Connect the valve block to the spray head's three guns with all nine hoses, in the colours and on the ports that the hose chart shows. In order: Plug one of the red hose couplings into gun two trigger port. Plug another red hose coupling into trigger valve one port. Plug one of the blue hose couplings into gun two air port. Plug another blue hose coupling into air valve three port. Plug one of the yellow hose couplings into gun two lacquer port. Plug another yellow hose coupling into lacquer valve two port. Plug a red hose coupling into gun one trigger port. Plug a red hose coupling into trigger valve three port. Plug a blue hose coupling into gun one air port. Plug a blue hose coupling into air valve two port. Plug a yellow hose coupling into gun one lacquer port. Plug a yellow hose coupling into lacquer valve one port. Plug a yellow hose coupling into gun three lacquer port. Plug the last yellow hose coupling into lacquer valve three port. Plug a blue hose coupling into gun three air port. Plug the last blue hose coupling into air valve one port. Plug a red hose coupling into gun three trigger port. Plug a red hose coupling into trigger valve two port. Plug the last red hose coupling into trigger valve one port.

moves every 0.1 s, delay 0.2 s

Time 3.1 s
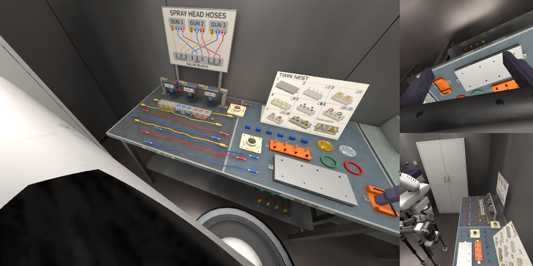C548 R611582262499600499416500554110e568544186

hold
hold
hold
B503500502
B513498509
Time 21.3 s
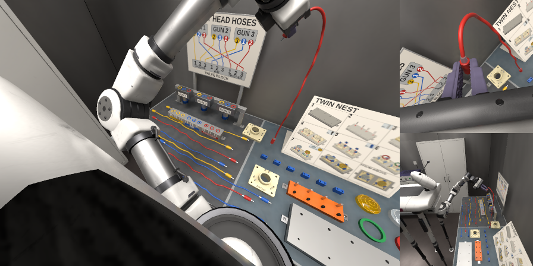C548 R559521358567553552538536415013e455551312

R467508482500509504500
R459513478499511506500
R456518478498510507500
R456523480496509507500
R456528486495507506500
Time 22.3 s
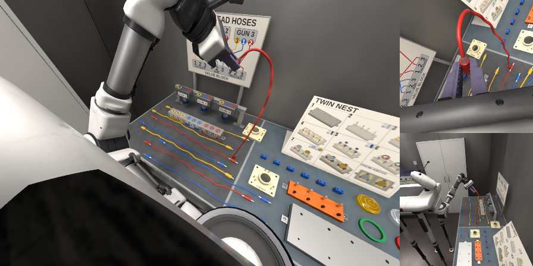C548 R523540345569565530509534406013e437575300

R478537529495500496500
R482537533495498495500
R486535536496497495500
R488534538496497495500
R490533539496497494500
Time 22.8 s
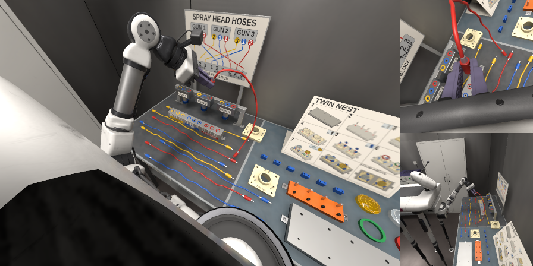C548 R509560359573564522509523403013e437593297

R492532540496496493500
R493532541496496493500
R493532541497496493500
R493532541497496493500
R492532542496495493500
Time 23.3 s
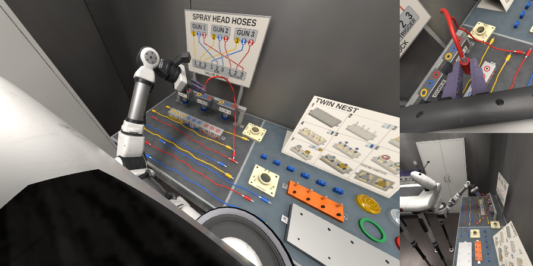C548 R504578380579557522517514402013e442603300

R492532542496495494500
R495531541497496494500
R504527537497497494500
R514523533498497495500
R525516525
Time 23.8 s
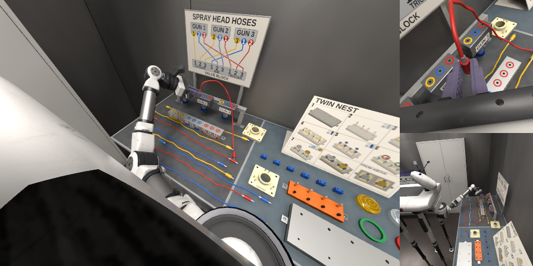C548 R500595402584549523525504403013e450607307

R531510517500498499500
R529505511500499500500
R522503507
R512501503
hold
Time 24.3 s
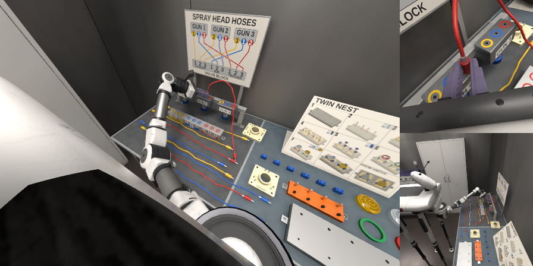C548 R512604414586545525527501404013e459607314

hold
hold
hold
R499500506500500498500
R499501511500500497500
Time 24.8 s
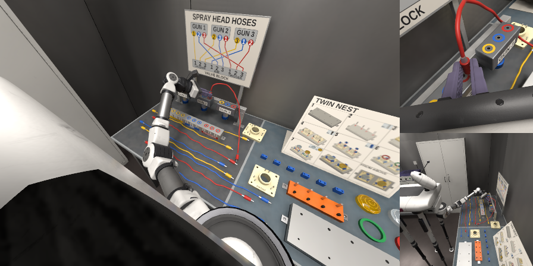C548 R515604415586545525528501404013e461608315

R499504509
R499507503
R500508500
R500508500
hold
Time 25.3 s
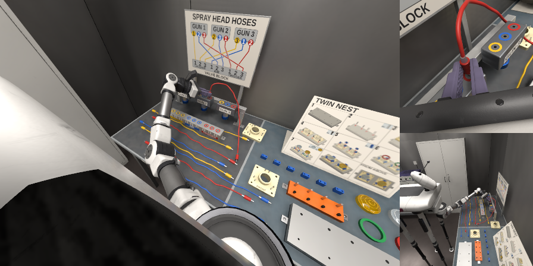C548 R515606418587543525527500404013e463606317

hold
hold
R500506500
R500509500
R500512500
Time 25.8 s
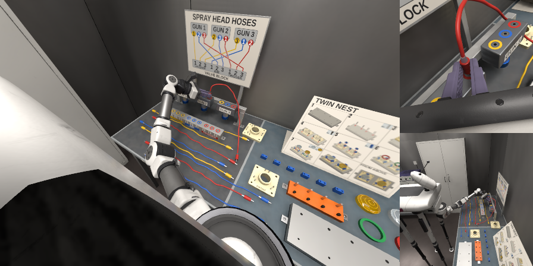C548 R515607418587543525528500404013e463607317

R501515500
R501517501
R501518501
hold
hold
